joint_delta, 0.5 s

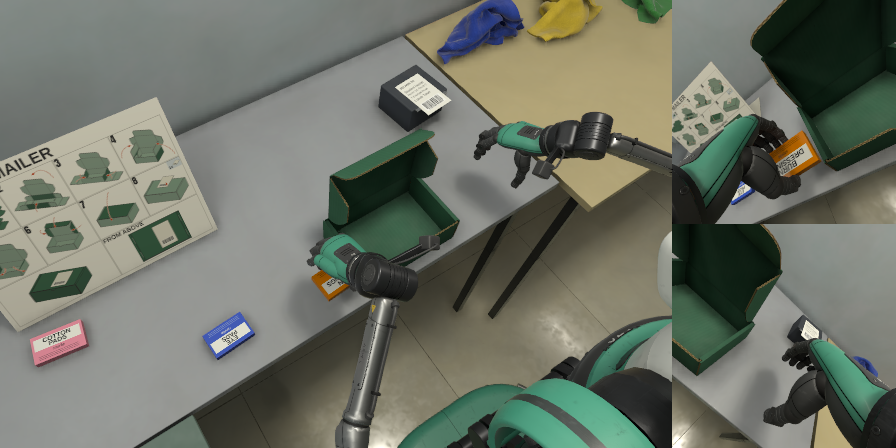R joints 36 54 -35 121 40 -70 36, 505 -189 927, 8 3 -100, 97 21 9, 78, tips 15 0 125, 21 93 125, 4 93 125, -12 94 122, -27 92 108. L joints 21 44 -25 128 20 -85 46, 474 202 912, 9 1 -100, -99 -8 -9, 50, tips 15 -13 124, 21 -77 125, 4 -77 125, -12 -77 122, -27 -90 109. Torso joints 268. Base. Camera 124 456 1777, 44 -29 -85, -52 -85 2

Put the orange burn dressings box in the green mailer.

R501501501502500499500500t500500500i500500500m500500500r500500500l499503499 L628332343425417397530486t500488498i500507499m500504499r500501500l500500500 T499 B500500500
